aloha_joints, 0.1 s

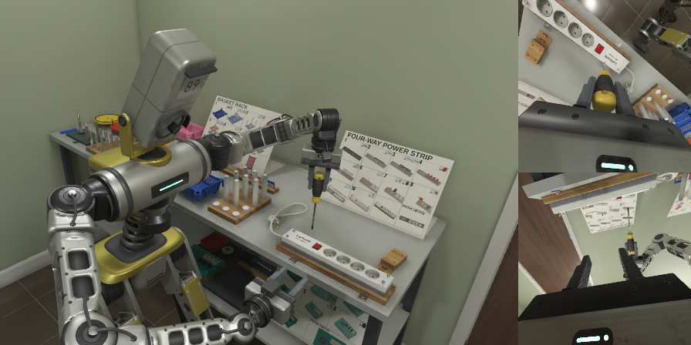R joints 69 29 -98 92 16 27 -129, 426 104 145, 1 100 0, -100 1 -1, 50. L joints 81 84 -53 117 102 -115 -32, 322 381 254, 0 1 -100, -93 -37 -1, 33. Torso joints 376. Base. Camera 774 -537 793, -53 72 -45, 79 61 5
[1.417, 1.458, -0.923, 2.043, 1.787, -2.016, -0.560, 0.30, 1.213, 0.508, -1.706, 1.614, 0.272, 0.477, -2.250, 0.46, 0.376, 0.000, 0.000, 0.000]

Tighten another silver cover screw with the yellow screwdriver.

[1.572, 1.395, -1.089, 1.970, 1.764, -2.016, -0.221, 0.21, 1.223, 0.510, -1.709, 1.621, 0.281, 0.473, -2.251, 0.46, 0.373, 0.000, 0.000, 0.000]
